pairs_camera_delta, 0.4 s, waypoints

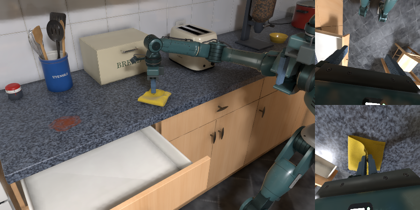R -17 -68 1137, 0 84 54, 1 -54 84, 7. L 350 -39 621, 1 84 54, 57 44 -69, 110. Camera 1503, -1 -84 -54

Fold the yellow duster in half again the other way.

R: position x=-2 y=+6 z=+22 rotation rx=+0.2 ry=-4.4 rz=-2.9 grip=-6 | L: position x=+0 y=+0 z=+0
